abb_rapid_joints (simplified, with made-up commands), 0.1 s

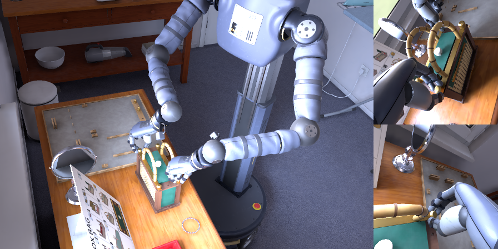R joints 44 8 -68 74 8 -102 110, 554 -74 147, 0 0 -100, 58 -82 0, 9, tips 14 34 124, 24 57 125, 6 59 125, -10 40 58, -21 40 53. L joints 37 32 -51 80 69 -55 -38, 550 126 147, 0 0 -100, -43 90 0, 10, tips 15 -35 124, 24 -60 126, 6 -60 125, -10 -41 58, -21 -40 53. Torso joints 899. Base. Camera 1247 684 1202, -58 -46 -67, -68 73 9
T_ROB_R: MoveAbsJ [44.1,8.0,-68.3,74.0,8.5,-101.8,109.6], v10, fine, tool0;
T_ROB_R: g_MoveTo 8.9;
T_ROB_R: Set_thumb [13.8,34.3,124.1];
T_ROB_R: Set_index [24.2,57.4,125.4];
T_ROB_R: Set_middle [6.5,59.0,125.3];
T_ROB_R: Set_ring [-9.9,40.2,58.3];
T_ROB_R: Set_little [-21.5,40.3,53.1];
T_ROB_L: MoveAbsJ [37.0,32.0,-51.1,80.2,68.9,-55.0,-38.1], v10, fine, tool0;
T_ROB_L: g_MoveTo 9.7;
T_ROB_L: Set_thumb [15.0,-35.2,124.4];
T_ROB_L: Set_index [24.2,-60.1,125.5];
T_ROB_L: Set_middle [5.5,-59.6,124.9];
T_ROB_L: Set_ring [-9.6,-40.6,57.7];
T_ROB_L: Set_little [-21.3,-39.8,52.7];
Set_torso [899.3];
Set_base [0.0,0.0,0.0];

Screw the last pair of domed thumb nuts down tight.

T_ROB_R: MoveAbsJ [45.0,7.8,-69.3,73.4,9.8,-102.1,111.0], v40, fine, tool0;
T_ROB_R: g_MoveTo 0.0;
T_ROB_R: Set_thumb [17.9,46.2,121.1];
T_ROB_R: Set_index [23.2,53.5,123.9];
T_ROB_R: Set_middle [6.0,53.5,122.8];
T_ROB_R: Set_ring [-10.0,40.9,56.8];
T_ROB_R: Set_little [-21.3,40.8,51.7];
T_ROB_L: MoveAbsJ [37.2,31.7,-51.0,79.6,70.0,-55.3,-39.7], v30, fine, tool0;
T_ROB_L: g_MoveTo 0.0;
T_ROB_L: Set_thumb [16.0,-46.6,120.9];
T_ROB_L: Set_index [23.2,-54.1,124.1];
T_ROB_L: Set_middle [5.5,-55.3,123.2];
T_ROB_L: Set_ring [-9.7,-40.9,57.1];
T_ROB_L: Set_little [-21.3,-40.8,51.7];
